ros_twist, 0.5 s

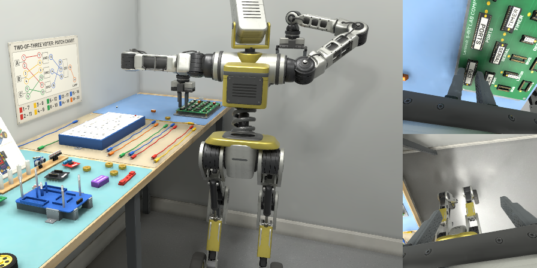R 309 -171 267, 0 -1 -100, 0 -100 1, 110. L 279 336 41, 1 0 -100, -12 -99 0, 22. Base. Camera -1693 -133 536, 94 18 -30, 19 -98 2

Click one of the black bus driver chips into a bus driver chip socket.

right_twist: {linear: {x: 0.000, y: 0.000, z: 0.000}, angular: {x: 0.00, y: 0.00, z: 0.00}}
right_gripper: {position: 0.110}
left_twist: {linear: {x: 0.001, y: 0.055, z: 0.056}, angular: {x: 0.00, y: 0.00, z: 0.32}}
left_gripper: {position: 0.041}
cmd_vel: {linear: {x: 0.000, y: 0.000}, angular: {z: 0.000}}
